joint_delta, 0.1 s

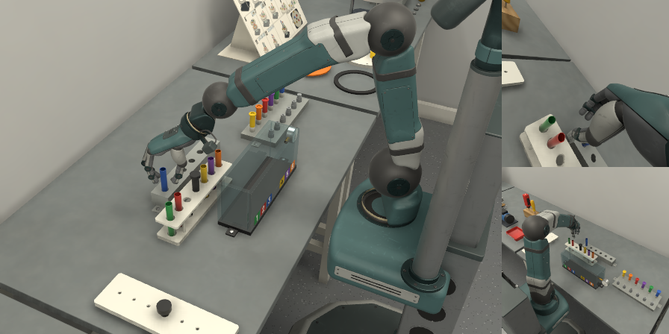R joints -23 6 119 15 3, 525 213 142, 5 5 -100, 94 35 6, 28, tips 15 25 124, 21 68 126, 4 68 125. Torso joints 472. Base. Camera -54 1016 938, 33 -72 -62, -90 -43 2

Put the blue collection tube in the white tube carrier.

R552533471504480500t500500500i500500500m500501500
